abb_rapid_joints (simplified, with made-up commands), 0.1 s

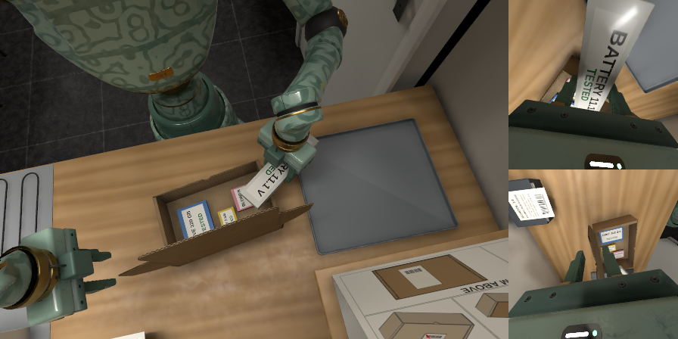R joints 79 23 -49 72 125 -140 5, 574 -167 1069, -1 18 -98, -100 2 1, 33. L joints 39 31 -35 106 96 -129 27, 466 182 911, 10 -18 -98, 89 46 0, 54. Torso joints 356. Base. Camera 681 84 1578, -33 6 -94, 35 94 -6
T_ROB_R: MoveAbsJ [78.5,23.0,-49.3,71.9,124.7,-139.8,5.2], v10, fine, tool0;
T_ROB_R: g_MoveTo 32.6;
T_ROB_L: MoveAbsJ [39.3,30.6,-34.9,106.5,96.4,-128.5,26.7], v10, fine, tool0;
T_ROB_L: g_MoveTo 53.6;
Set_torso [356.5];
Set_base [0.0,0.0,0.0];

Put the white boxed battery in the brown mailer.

T_ROB_R: MoveAbsJ [78.5,23.0,-49.3,71.9,124.8,-139.7,5.2], v10, fine, tool0;
T_ROB_L: MoveAbsJ [43.4,23.5,-39.5,102.1,96.1,-129.9,22.2], v400, fine, tool0;
T_ROB_L: g_MoveTo 40.6;
